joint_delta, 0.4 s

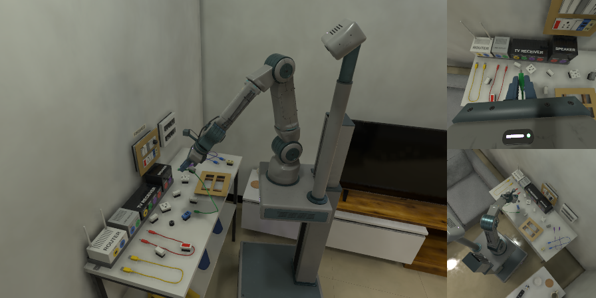R joints -20 7 8 129 -66 19 87, 514 165 299, 63 0 -78, 0 -100 0, 11. Torso joints 578. Camera 262 1116 961, 7 -86 -51, -100 -9 1

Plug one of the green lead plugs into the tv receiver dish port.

R456663458475127514924489
